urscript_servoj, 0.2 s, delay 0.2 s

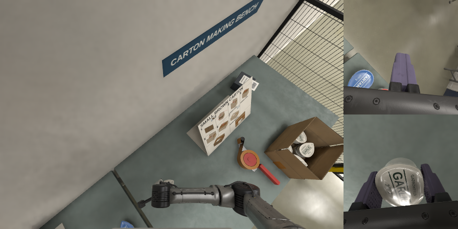R joints 11 13 -88 109 12 -97 141, 126 41 971, 0 0 -100, 79 61 0, 62. L joints -20 12 -125 104 -19 -58 31, -360 -82 1097, -45 -58 -68, -88 14 46, 0. Torso joints 642. Base. Head 0 69. Camera 216 0 1765, 36 0 -93, 0 -100 0
servoj([0.1958, 0.2198, -1.5293, 1.9052, 0.2058, -1.6915, 2.4675]) # right
rq_move(87) # right
servoj([-0.3502, 0.2077, -2.1885, 1.8143, -0.3258, -1.0160, 0.5486]) # left
rq_move(255) # left
set_torso([0.642])
set_base([0.000, 0.000, 0.0000])
set_head([-0.0007, 1.1993])

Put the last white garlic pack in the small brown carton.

servoj([0.2310, 0.3613, -1.5098, 2.0352, 0.2535, -1.6877, 2.3905]) # right
rq_move(89) # right
rq_move(254) # left
